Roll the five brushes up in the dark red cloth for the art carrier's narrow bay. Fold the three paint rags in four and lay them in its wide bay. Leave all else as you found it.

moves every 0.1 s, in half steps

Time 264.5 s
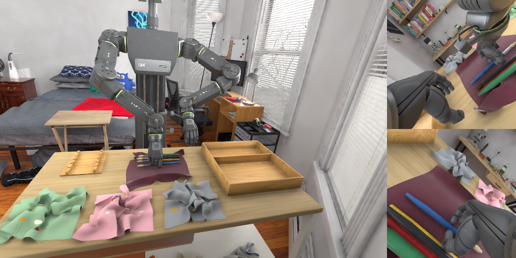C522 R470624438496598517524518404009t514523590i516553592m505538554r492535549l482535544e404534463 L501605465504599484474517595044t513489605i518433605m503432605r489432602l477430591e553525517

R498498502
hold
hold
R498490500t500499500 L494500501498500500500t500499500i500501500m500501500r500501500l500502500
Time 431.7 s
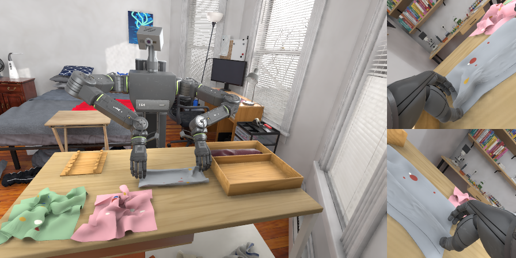C522 R458621415503599487525487404037t513514605i518563605m503564605r489564603l477566592e385542452 L517620434503599487474514596036t513485604i517436605m503436605r489436602l477434592e559564519

R497498507 L497500507
R497498507 L497498507
R498498509 L497498507
L498498509
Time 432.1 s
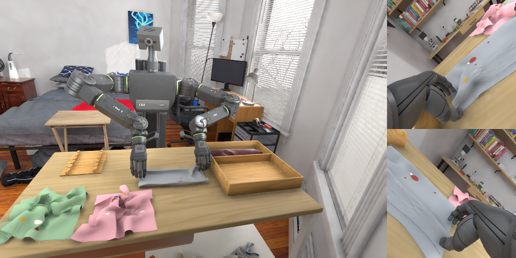C522 R458621416503599487525487404037t513514605i518563605m503564605r489564603l477566592e384542452 L517620435503599487474514596036t513485604i517436605m503436605r489436602l477434592e560565519

R497500507
R497500505t500500499 L497498507
R497500505
L499498504
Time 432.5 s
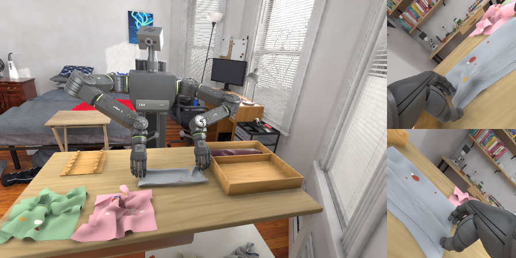C522 R458621417503599487525487404036t513515604i518563605m503564605r489564603l477566592e384542452 L516620436503599487474514596036t513485604i517436605m503436605r489436602l477434592e560565520

hold
Rt500500501
R498498502
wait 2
R498492502t500502500i500498500m500498500r500498500l500498500 L498490502500504500500t500503500i500497500m500497500r500497500l500497500
R498484502t500506500i500497500r500494500l500494500 L498482502500506500500t500508500i500491500m500492500r500492500l500492500
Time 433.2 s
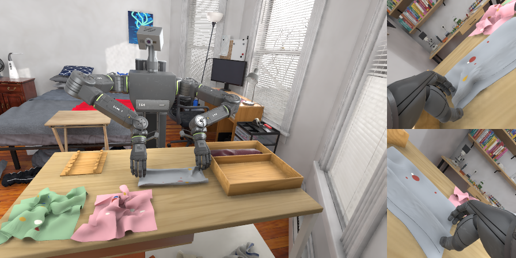C522 R458620417503599487525487404035t513515605i518563605m503564605r489564603l477566592e384542452 L517620436503599487475514596037t513486604i517436605m503436605r489435602l477433592e560565520

R496476503t500502500i500499500m500498500r500498500l500498500 L498472502502512500500t500513500i500487500m500487500r500487500l501490499
R496470503 L498466500502516502500
R494472501t500498500 L498470500504520501500i500494500e507474507
R494476499 L498476498502522502500l500498499
